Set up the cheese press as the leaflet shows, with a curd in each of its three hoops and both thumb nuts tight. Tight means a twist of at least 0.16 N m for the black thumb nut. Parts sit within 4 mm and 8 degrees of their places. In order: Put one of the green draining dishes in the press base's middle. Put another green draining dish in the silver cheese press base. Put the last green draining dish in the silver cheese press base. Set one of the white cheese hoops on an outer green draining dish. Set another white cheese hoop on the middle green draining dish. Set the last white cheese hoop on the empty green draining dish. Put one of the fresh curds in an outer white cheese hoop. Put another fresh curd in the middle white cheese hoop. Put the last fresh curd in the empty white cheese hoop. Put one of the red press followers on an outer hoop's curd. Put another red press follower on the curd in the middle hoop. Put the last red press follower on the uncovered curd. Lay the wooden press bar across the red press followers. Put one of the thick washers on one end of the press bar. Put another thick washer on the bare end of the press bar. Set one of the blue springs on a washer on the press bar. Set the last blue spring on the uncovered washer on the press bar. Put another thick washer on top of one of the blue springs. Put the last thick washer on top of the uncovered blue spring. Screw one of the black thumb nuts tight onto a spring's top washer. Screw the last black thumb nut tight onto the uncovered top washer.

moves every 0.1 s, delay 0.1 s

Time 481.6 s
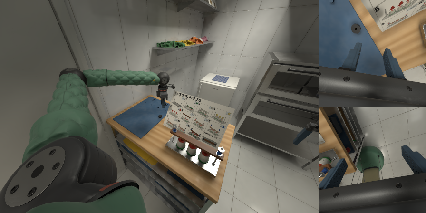C534 R643588305500600500574500433110e683551186 L506618425500600499518499402045e386549384 E542534

L491538529
L495544516
L497545506
L499535500
L500522499e513501507
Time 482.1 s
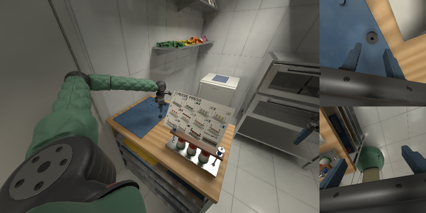C534 R643588305500600500574500433110e683551186 L502639436500600499518499402045e389553386 E542534

L500510498e510500506
L500502498e507500504
hold
hold
L500507499
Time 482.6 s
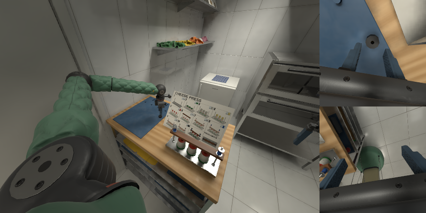C534 R643588305500600500574500433110e683551186 L502644436500600500518500402045e390554387 E542534

L500517499
L500522499
L500522499
L499518498
L499512498
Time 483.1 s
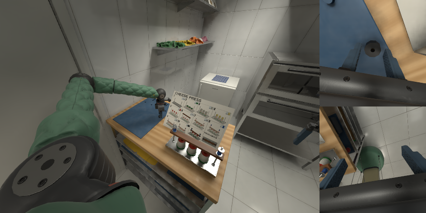C534 R643588305500600500574500433110e683551186 L502654436500600500518500402045e392556388 E542534

hold
hold
L500498499
L500498499500500500481
hold
hold
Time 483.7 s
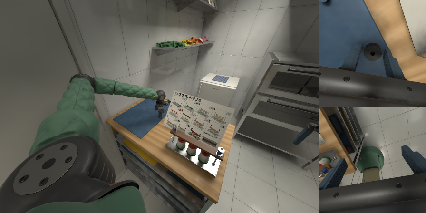C534 R643588305500600500574500433110e683551186 L502657436500600500518500402045e392557388 E542534

hold
hold
L500498498500500500492
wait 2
L500485499
L500470499
L500455499e499489499
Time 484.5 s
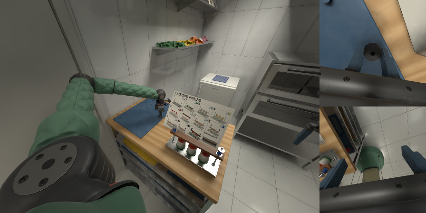C534 R643588305500600500574500433110e683551186 L502653436500600500518500402033e392557388 E542534

L500446498e499488499
L502442496e501488500
L504444493e500491500
L510448484e506490503
L518456473e511490506
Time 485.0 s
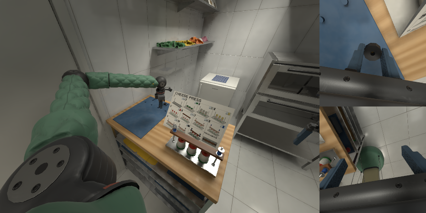C534 R643588305500600500574500433110e683552186 L503626435501600500518500402033e387552385 E542534

L525467463e517490509
L530478456
L531487454
L533490452500500500500
L532492453e528490514
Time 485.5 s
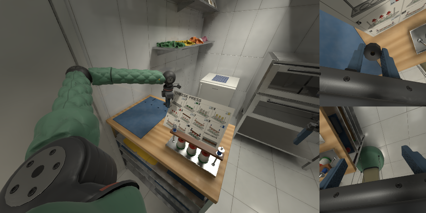C534 R643588305500600500574500433110e683551186 L517613415500600500518500402033e392547388 E542534

L532491452
L532490452
L532491452
L533492452e541490516
L532491453e542489515
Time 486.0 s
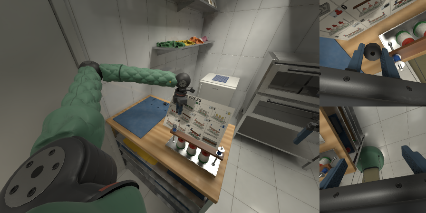C534 R643587305500600500574500433110e683551186 L534609390500600500518500402033e406542394 E542534

L532491453e547487513
L532492451e551489512
L532491453e551489511
L532490452e553489510
L531491453e554491508
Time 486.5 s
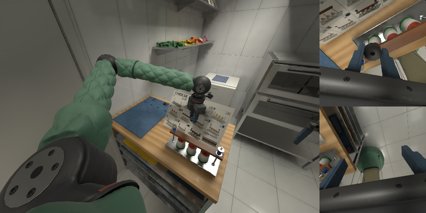C534 R642588305500600500574500433110e683551186 L551605366500600500518500402033e428536401 E542534

L532491451e557490506
L532491452e559489503
L532491452e562490500
L531491454e559491498
L528492458e554493496
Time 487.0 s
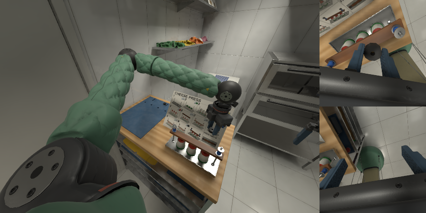C534 R642588305500600500574500433110e682551186 L568602341500600500518500402033e457529403 E542534

L522494466e545496495
L513495478e529499496
L505497489
hold
hold
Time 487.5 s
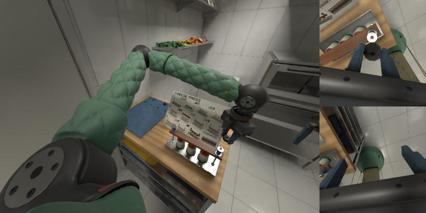C534 R642588305500600500574500433110e682551187 L576599328500600500518500402033e475525401 E542534

hold
hold
hold
L498499500
hold
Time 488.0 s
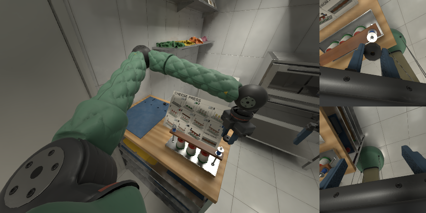C534 R642588305500600500574500433110e682551187 L577600328500600500518500402033e475525401 E542534

hold
hold
L498499500
hold
hold
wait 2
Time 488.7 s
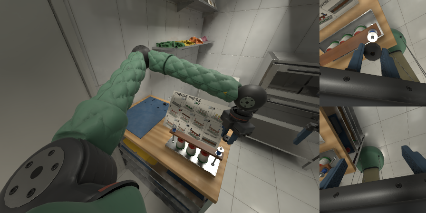C534 R642588305500600500574500433110e682551187 L576600329500600500518500402033e475525401 E542534

hold
hold
hold
L497498500
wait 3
L499509500
L499518500
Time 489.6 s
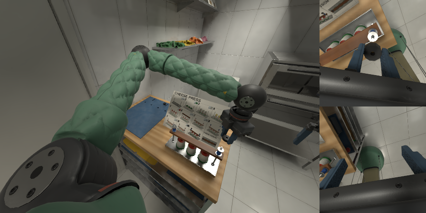C534 R642588305500600500574500433110e682551187 L576600329500600500518500402033e474525401 E542534

L498523500
L498522500
L498517499
L499511499
L499506499e503504501
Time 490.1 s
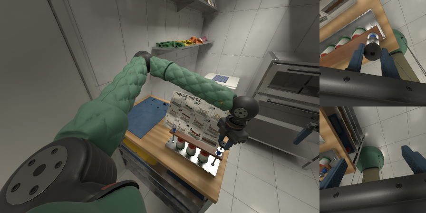C534 R642588305500600500574500433110e682551186 L576611329500600500518500402033e476532402 E542534

L498505500
L498504500
L498505500
L499505500
L499505500
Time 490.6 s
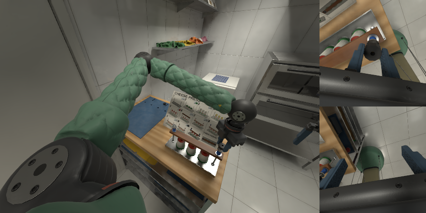C534 R642588305500600500574500433110e682551187 L576614329500600500518500402033e477533402 E542534

L499504499
L498503499
hold
hold
L498501499500517500490
L498501499500534500500e503505500
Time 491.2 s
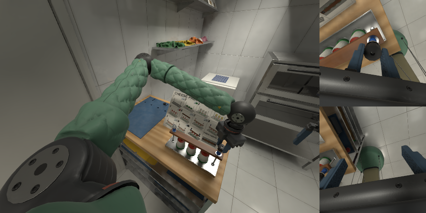C534 R642588305500600500574500433110e682551187 L576616329500600500518500402033e477534402 E542534

L498501499500546500500
L498501499500553500500e502506501
L498501499500555500500
L498501499500555500500e502506501
L498500499500555500500
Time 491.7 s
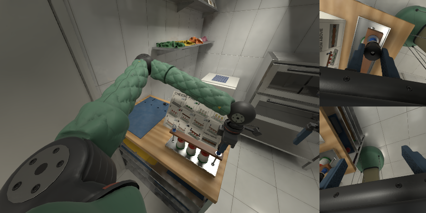C534 R642588305500600500574500433110e682551187 L576616329500600500441500420033e477536402 E542534

L498500499500556500500e501505501
L498500499500556500500
L498500499500556500500e501506501
L498500499500557500500
L498500499500556500500e501505501
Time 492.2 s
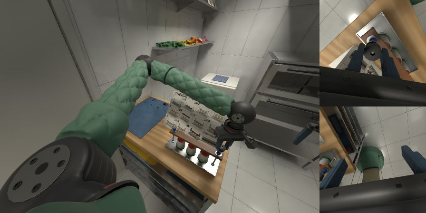C534 R642588305500600500574500433110e682551186 L576616329500600500400500507033e477536403 E542534

L498500500500557500500
L498500500500556500500e500504501
L498500500500556500500
L498500500500555500500
L498500500500556500500e502506500
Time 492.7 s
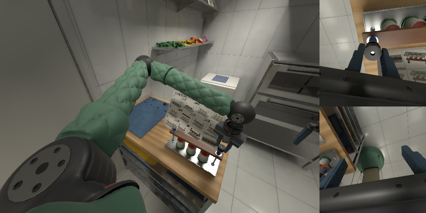C534 R642588305500600500574500433110e682551187 L576616329500600500453500588033e477537403 E542534

L498500500500554500500
L498500500500548500500
L498500500500538500500e502504500
L498500500500523500500
hold
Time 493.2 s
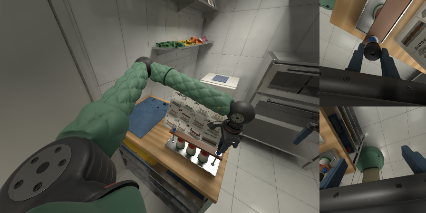C534 R642588305500600500574500433110e682551187 L576616329500600500538500592033e476539403 E542534

hold
hold
L498499500
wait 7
L498499500500500500510
hold
hold
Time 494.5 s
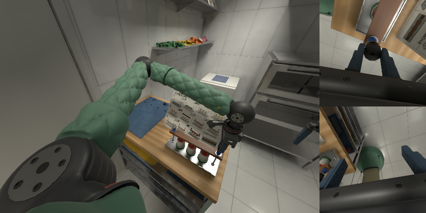C534 R642588305500600500574500433110e682551187 L576616329500600500545500589037e476538403 E542534

hold
L499499499500496500500
L499499499500482500500
L499499499500466500500
L499499500500453500500e502500500
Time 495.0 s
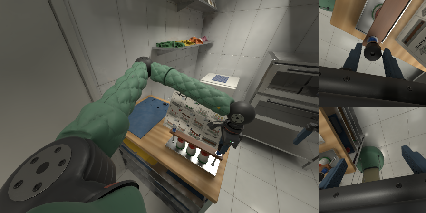C534 R642588305500600500574500433110e682551187 L576616329500600500529500596043e477539403 E542534

L498499500500447500500
L498499500500443500500
L498499499500444500500e502500500
L499499500500443500500
L499498500500444500500
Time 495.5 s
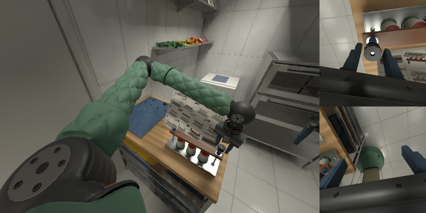C534 R642588305500600500574500433110e682551187 L576616329500600500436500577043e477538403 E542534

L498498499500444500500e502501500
L498498500500443499500
L499499500500444499500e502499499
L498500500500444500500
L499499499500444500500
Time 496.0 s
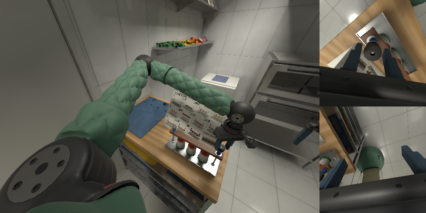C534 R642588305500600500574500433110e682551187 L576616329500600500401500485043e477536403 E542534

L499499499500444500500e503500500
L498499500500443500500
L498498500500443500500e501499500
L498499499500444500500
L499498500501444500500e503500500
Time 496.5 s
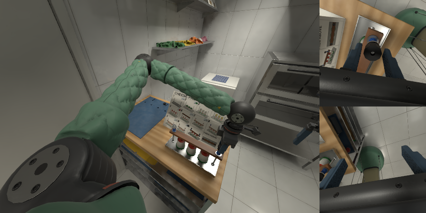C534 R642588305500600500574500433110e682551187 L576616329500600500462500408043e477535402 E542534

L499499500501443500500e503500500
L499499500500443499500e502498499
L498499499500444499500
L498498500500443500500
L498499500500443500500e502500500
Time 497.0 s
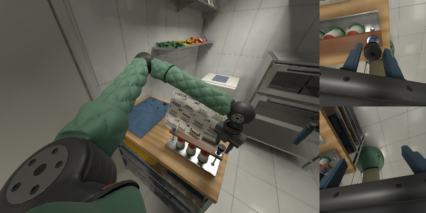C534 R642588305500600500574500433110e682551187 L576616329500600500560500420043e477533402 E542534

L499499500500442500500
L499498499500444500500
L498499499500451500500e503498499
L498499500500457500500
L499499500500468500500
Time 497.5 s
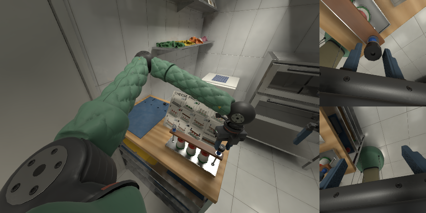C534 R642588305500600500574500433110e682551187 L576616329500600500600500505043e478532402 E542534

L499498500500479500483
L498498500500490500500
hold
hold
hold
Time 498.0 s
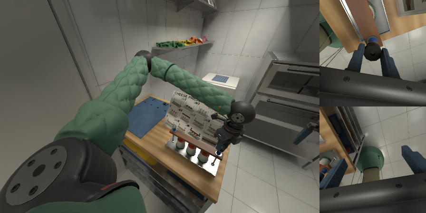C534 R642588305500600500574500433110e682551187 L576616329500600500595500531033e477531402 E542534

hold
L499499499500503500500
L499499499500516500490
L498499499500532500500e502505501
L498499499500546500500
L498499499500554500500e503506500
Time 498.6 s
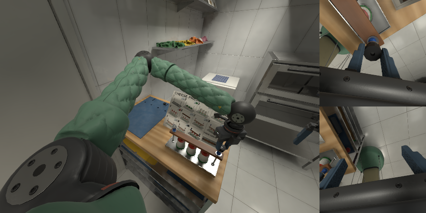C534 R642588305500600500574500433110e682551186 L576616329500600500600500500033e478532401 E542534

L498499499500556500500
L498499499500557500500e500506502
L498499499500556500500
L498499499500556500500e503506500
L498499499500557500500
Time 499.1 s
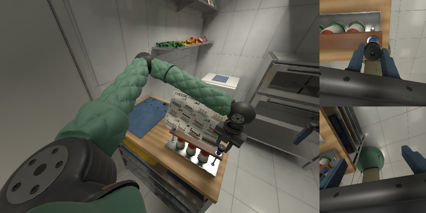C534 R642588305500600500574500433110e682551186 L576616329500600500553500415033e478533402 E542534

L498499499500557500500e501506501
L498499499500556500500
L498499500500557500500e501507501
L498499500500556500500
L498499500500556500500e502505500
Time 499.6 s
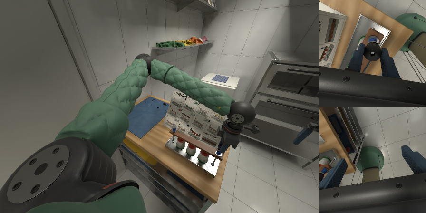C534 R642588305500600500574500433110e682551186 L576616329500600500453500412033e477535402 E542534

L498499500500557500500
L498499500500557500500e502503500
L498499500500556500500
L498499500500556500500
L498499500500557500500e504506499
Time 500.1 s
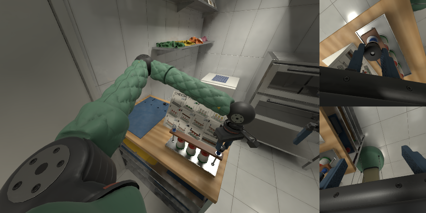C534 R642588305500600500574500433110e682551187 L576617329500600500400500494033e477536403 E542534

L498499500500557500500
L498499500500557500500
L498499500500557500500e503506500
L499499500501556500500
L499499500501556500500e505503499
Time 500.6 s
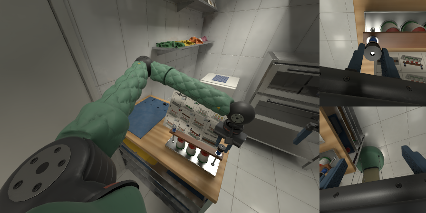C534 R642588305500600500574500433110e682551187 L576617329500600500445500583033e477538403 E542534

L499499500500556500500
L499499500500554500500e502504500
L499499500500547500500
L499499500500536500500
L499499499500521500500
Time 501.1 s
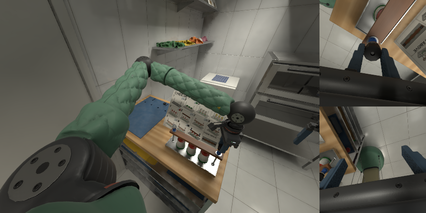C534 R642587305500600500574500433110e682551187 L576616329500600500534500594033e477538403 E542534

hold
hold
hold
L499499499500500500510
hold
hold
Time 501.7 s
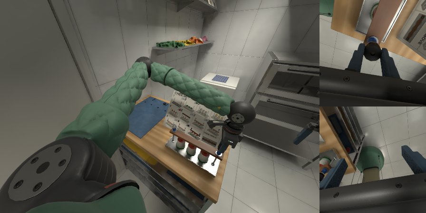C534 R642587305500600500574500433110e682551186 L576616329500600500546500589037e477539403 E542534

L498499500
L498499500500490500500
L498499500500475500500e502500500
L498499500500460500500
L498498500500450500500e501499500
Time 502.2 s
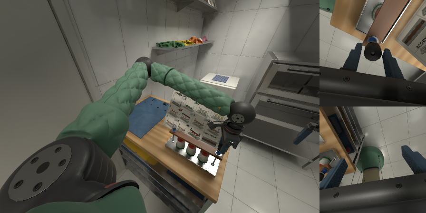C534 R642588305500600500574500433110e682551187 L576617329500600500531500595043e477539403 E542534

L498499499500444500500
L499498499500443499500
L499499500500444499500e502499499
L498499500500443500500
L498498500500443500500
